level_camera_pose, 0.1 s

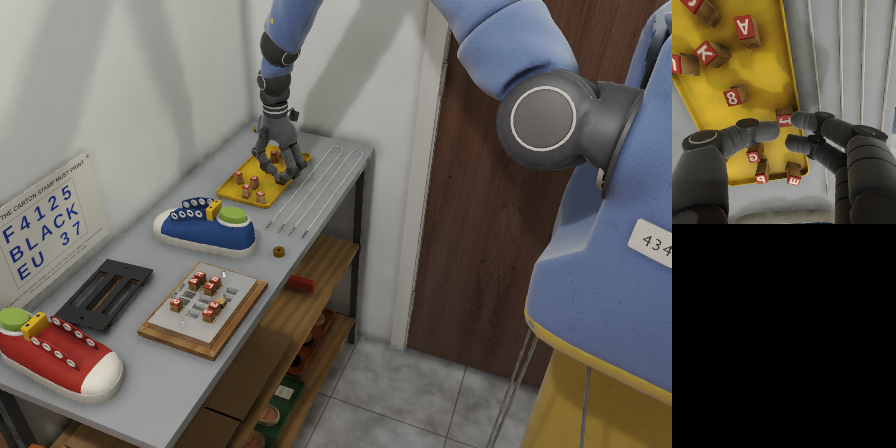R -131 819 1281, 0 100 0, 80 0 -60, 8, tips 0 -16 158, 15 17 160, -15 12 158. Base. Camera 1670, 1 60 80, 100 -2 0
R467705570500600500580500440008t500500500i500500500m500500500 B500500500

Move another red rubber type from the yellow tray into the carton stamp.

R467702570500600500580500440000t500504497i500495497m500499500
